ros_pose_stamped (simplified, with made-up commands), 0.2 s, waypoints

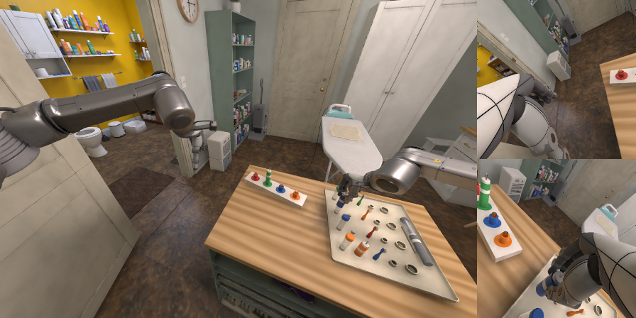R 549 -475 168, 1 0 -100, 97 -23 1, 18, tips 16 33 134, 26 67 136, 6 67 135, -11 46 61. L 639 92 337, 0 0 -100, -100 0 0, 104, tips 9 10 133, 25 -112 135, 6 -113 135, -11 -113 131. Base. Camera 144 -10 662, 82 -7 -57, -8 -100 0
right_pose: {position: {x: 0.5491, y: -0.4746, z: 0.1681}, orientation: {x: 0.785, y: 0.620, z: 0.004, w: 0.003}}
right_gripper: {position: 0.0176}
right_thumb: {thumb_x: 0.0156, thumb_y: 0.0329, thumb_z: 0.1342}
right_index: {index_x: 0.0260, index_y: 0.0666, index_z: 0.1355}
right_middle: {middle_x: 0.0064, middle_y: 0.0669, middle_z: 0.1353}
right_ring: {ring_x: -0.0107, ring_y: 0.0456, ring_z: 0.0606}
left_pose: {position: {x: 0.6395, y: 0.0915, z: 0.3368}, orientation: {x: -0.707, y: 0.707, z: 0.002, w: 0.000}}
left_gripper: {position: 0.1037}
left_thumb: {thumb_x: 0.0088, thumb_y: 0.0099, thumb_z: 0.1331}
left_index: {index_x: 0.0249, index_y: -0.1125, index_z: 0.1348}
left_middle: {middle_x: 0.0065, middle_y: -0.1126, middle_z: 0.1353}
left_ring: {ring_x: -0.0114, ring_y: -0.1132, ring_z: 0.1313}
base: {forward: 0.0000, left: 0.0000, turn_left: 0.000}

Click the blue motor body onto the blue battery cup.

right_pose: {position: {x: 0.5853, y: -0.4380, z: 0.1635}, orientation: {x: 0.785, y: 0.620, z: 0.004, w: 0.006}}
right_gripper: {position: 0.0023}
right_thumb: {thumb_x: 0.0177, thumb_y: 0.0535, thumb_z: 0.1282}
right_index: {index_x: 0.0241, index_y: 0.0566, index_z: 0.1326}
right_middle: {middle_x: 0.0066, middle_y: 0.0569, middle_z: 0.1313}
right_ring: {ring_x: -0.0107, ring_y: 0.0461, ring_z: 0.0603}
left_pose: {position: {x: 0.6391, y: 0.0920, z: 0.3370}, orientation: {x: -0.707, y: 0.707, z: 0.001, w: 0.000}}
base: {forward: 0.0001, left: -0.0001, turn_left: 0.000}
